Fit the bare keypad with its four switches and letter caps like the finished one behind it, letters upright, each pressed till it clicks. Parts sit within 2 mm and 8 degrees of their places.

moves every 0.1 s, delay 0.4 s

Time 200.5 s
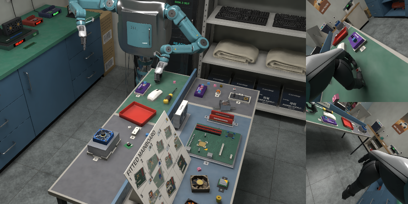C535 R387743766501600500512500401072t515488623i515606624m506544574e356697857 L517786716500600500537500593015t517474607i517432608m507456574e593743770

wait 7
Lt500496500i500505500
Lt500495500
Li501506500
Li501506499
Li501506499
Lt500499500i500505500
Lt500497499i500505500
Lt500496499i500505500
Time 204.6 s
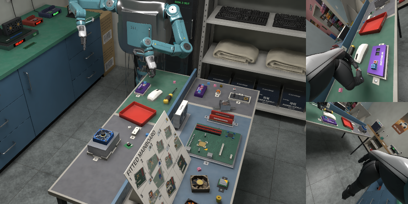C535 R386743766500600500512500401072t515488623i515606624m506544574e356697857 L504768701500600500457500590002t518467607i518443608m507456563e560737742

L481508476499476500500e447491503
L486511483499481500500e455493507
L491512488499489500500
L494511492500496500500
L497507496
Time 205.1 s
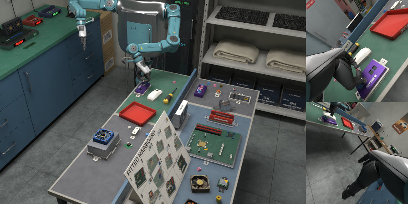C535 R386743766500600500512500401072t515488623i515606624m506544574e356697857 L493769685500600501416500554002t518467607i518443608m507456563e536722733

hold
L500501500
hold
hold
hold
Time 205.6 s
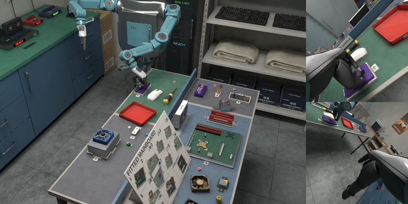C535 R387743766501600500512500401072t515488623i515606624m506544574e356697857 L488774679500600501407500538002t518467607i518443608m507456563e520719735

hold
hold
Lt499495497m500499499
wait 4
L500501499
L501505500
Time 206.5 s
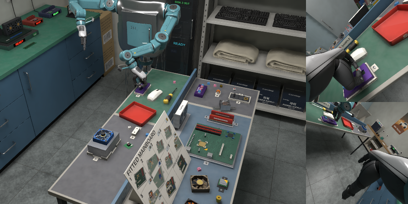C535 R387743766501600500512500401072t515488623i515606624m506544574e356697857 L488774679500600500408500538003t518467607i518443608m507455563e520720735

L501509500499500501500
L501510500
L500509500
L500508500501499501500
L500507500501498503500
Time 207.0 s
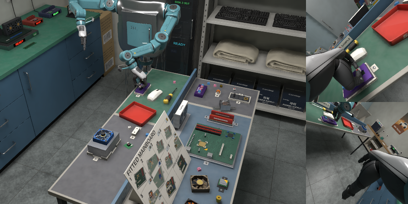C535 R387743766501600500512500401072t515488623i515606624m506544574e356697857 L488775679500600500408500538003t517467607i518443608m507455562e520720736

L501507501501497504500
L501509501502498504500
hold
hold
hold
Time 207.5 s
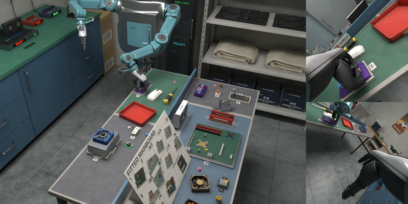C535 R386743766501600500512500401072t515488623i515606624m506544574e356697857 L488779679498600500407498537003t517467607i518443608m507455562e520722736

hold
L501508500t500494497i502509496m500500501
L501510500t500490495i502512493
L501511501t501488494i503514492
L501512501
L501514501i503513493
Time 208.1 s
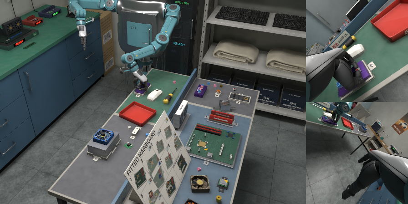C535 R387743766501600500512500401072t515488623i515606624m506544574e356697857 L488780679494600501407494535003t517467606i518443608m507455562e521722736

L501516501
hold
hold
hold
hold
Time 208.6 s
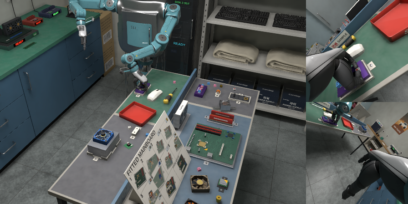C535 R387743766501600500512500401072t515488623i515606624m506544574e356697857 L488780679494600501407494535003t517467606i518442607m507455563e520722736

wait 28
L501508500500501497500t501494497i501507497
L500501500499502494500t500501500i500501500
L500500500499501495500i500499500
Lt500502500i500498500
Lt500503501i500497500
L501499500t500503500i500497500
L501492500t500503500i499495500m500501505
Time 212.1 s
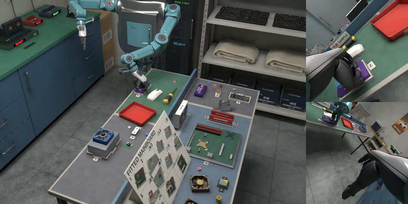C535 R387743766501600500512500401072t515488623i515606624m506544574e356697857 L488780679498600500407498536003t517467606i518442607m507455563e519722737

L504483500t500502500m500500506
L516471501500498500500i499496501m500500506
L530463502500496500500m500500506e539486484
L543462502500495500500e551471480
L551468503501494500500m500501504e556463484
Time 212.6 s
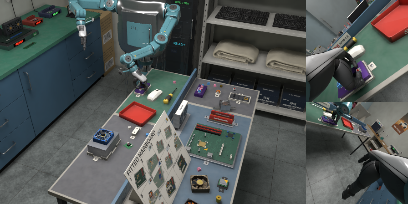C535 R386743766501600500512500401072t515488623i515606624m506544574e356697857 L488779679499600499407500536009t517470606i518438607m507455564e519722736

L557478504501494500500e557470491
L560486504501494500500e557478499
L562493504501494500500e555479504
L562497504501494500500e551474508
L562500505501494499500e546472511
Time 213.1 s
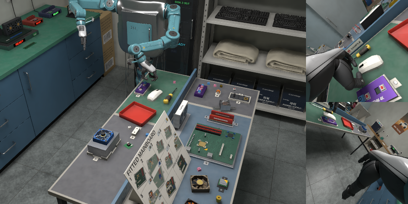C535 R387743766501600500512500401072t515488623i515606624m506544574e356697857 L502763680500600498405500531012t517472606i517434608m507456573e541711729

L561500504501494500500e542480514
L561500504501494500500e543491519
L562500504500494500500e541498521
L562501504500495499500e537499522
L561500504500495499500
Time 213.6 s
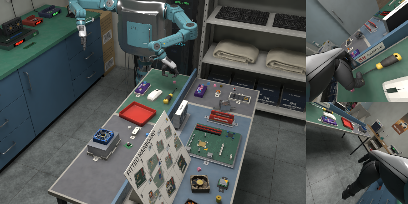C535 R387743766501600500512500401072t515488623i515606624m506544574e356697857 L538758683500600499402500520011t517472606i517434608m507457574e570698732

L561500504500494500500
L562501504500494500500
L562501504500495499500
L561500504500494499500
L561500504500494500500
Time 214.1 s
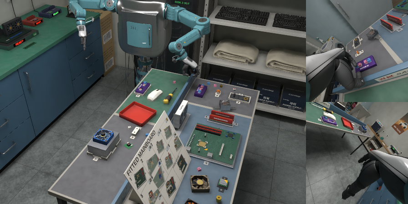C535 R387743766501600500512500401072t515488623i515606624m506544574e356697857 L567758685500600500401500511011t517472606i517434608m507457574e590696743

L561500504500495500500
L561503504500495499500
L560508504500494499500
L557518503499494500500
L551527503499495500500
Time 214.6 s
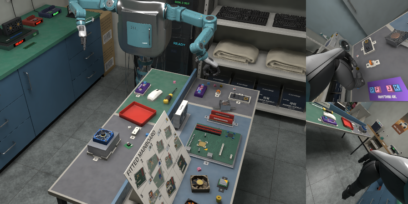C535 R387743766501600500512500401072t515488623i515606624m506544574e356697857 L603758687499600500400499498011t517472606i517434608m507457574e603697755

L539529503500496499500
L526526501500497499500
L515519500
L509513500
L504507500
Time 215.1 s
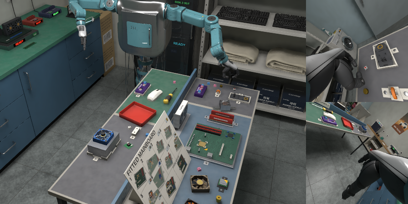C535 R387743766501600500512500401072t515488623i515606624m506544574e356697857 L635765690499600500401499488011t517472606i517434608m507457574e605699758

L501503500
hold
hold
hold
hold
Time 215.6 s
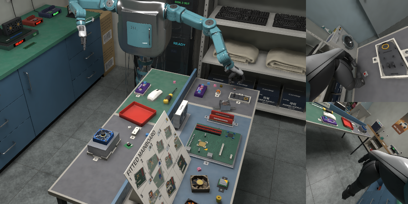C535 R387743766501600500512500401072t515488623i515606624m506544574e356697857 L643774690500600500401500486011t517472606i517434608m507457574e602703755

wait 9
L500505500
L501510500
L501518501500502500500e496503495
L501523501e494506495
L500521500
L500516500
L500508500500501500500
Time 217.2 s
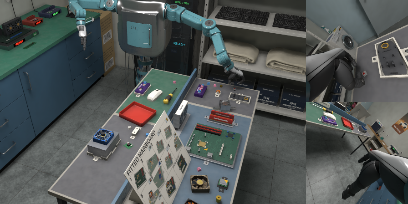C535 R387743766501600500512500401072t515488623i515606624m506544574e356697857 L643775690500600500401500486011t517472606i517434608m507457574e601704755

L500503500
hold
hold
hold
hold
